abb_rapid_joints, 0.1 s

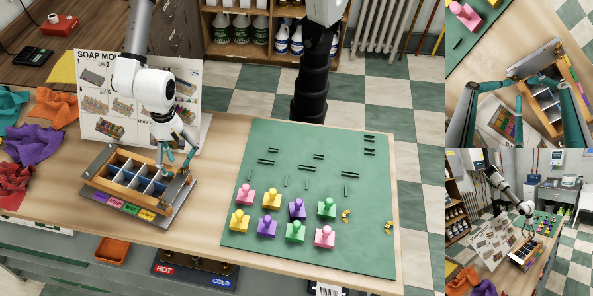R joints 42 132 -99 90 -48 48 -109, 41 -743 86, 0 0 -100, -67 -74 0, 40, tips 0 -22 198, 25 14 200, -25 14 200. Torso joints 397. Base. Camera 622 -1063 914, -49 42 -76, 70 71 -6
MoveAbsJ [41.5,132.0,-99.0,90.2,-47.7,48.1,-109.2], vmax, fine, tool0;
g_MoveTo 40.3;
Set_thumb [0.0,-22.2,198.3];
Set_index [24.9,14.2,199.6];
Set_middle [-25.0,14.3,199.8];
Set_torso [397.3];
Set_base [0.0,0.0,0.0];

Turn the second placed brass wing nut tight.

MoveAbsJ [41.0,128.8,-97.2,85.4,-46.6,50.4,-109.6], vmax, fine, tool0;
g_MoveTo 44.8;
Set_thumb [0.0,-29.3,199.3];
Set_index [25.0,14.2,199.5];
Set_middle [-25.0,14.2,199.9];
